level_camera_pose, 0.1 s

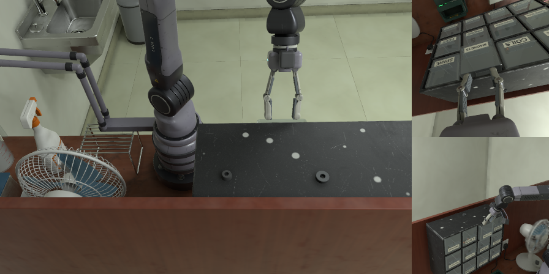R 105 479 442, -2 87 -50, 100 0 -4, 36. Camera 488, -5 78 63, 100 6 0
R526620360498587450600500496036

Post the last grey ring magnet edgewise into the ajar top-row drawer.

R526620360498588452600499494036
